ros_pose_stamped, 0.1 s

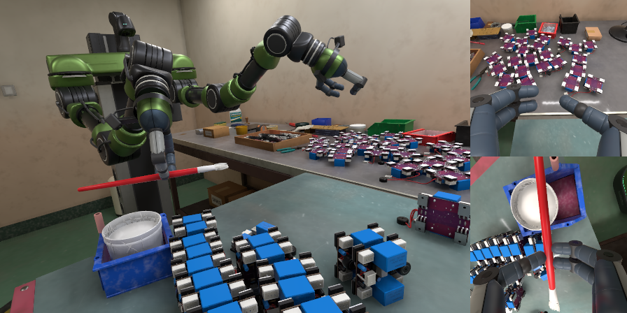R 804 -170 145, 13 -6 -99, -91 40 -14, 7, tips 0 -12 129, 12 12 131, -12 12 130. L 845 346 252, 0 76 -65, 99 -7 -9, 28, tips 0 23 130, 12 -21 131, -12 -22 131. Camera 1245 -313 290, -80 55 -25, 58 81 -10
right_pose: {position: {x: 0.8040, y: -0.1697, z: 0.1451}, orientation: {x: -0.545, y: 0.835, z: -0.059, w: 0.040}}
right_gripper: {position: 0.0069}
right_thumb: {thumb_x: 0.0000, thumb_y: -0.0118, thumb_z: 0.1290}
right_index: {index_x: 0.0115, index_y: 0.0122, index_z: 0.1306}
right_middle: {middle_x: -0.0115, middle_y: 0.0123, middle_z: 0.1305}
left_pose: {position: {x: 0.8448, y: 0.3462, z: 0.2518}, orientation: {x: -0.678, y: -0.604, z: -0.279, w: 0.313}}
left_gripper: {position: 0.0281}
left_thumb: {thumb_x: 0.0000, thumb_y: 0.0233, thumb_z: 0.1298}
left_index: {index_x: 0.0115, index_y: -0.0214, index_z: 0.1307}
left_middle: {middle_x: -0.0115, middle_y: -0.0223, middle_z: 0.1307}

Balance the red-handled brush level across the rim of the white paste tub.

right_pose: {position: {x: 0.8051, y: -0.2234, z: 0.1273}, orientation: {x: -0.539, y: 0.839, z: -0.067, w: 0.042}}
right_gripper: {position: 0.0000}
right_thumb: {thumb_x: 0.0000, thumb_y: -0.0084, thumb_z: 0.1271}
right_index: {index_x: 0.0115, index_y: 0.0085, index_z: 0.1290}
right_middle: {middle_x: -0.0115, middle_y: 0.0099, middle_z: 0.1290}
left_pose: {position: {x: 0.8448, y: 0.3461, z: 0.2517}, orientation: {x: -0.678, y: -0.604, z: -0.279, w: 0.313}}
left_thumb: {thumb_x: 0.0000, thumb_y: 0.0231, thumb_z: 0.1297}
left_index: {index_x: 0.0115, index_y: -0.0217, index_z: 0.1308}
left_middle: {middle_x: -0.0115, middle_y: -0.0222, middle_z: 0.1305}
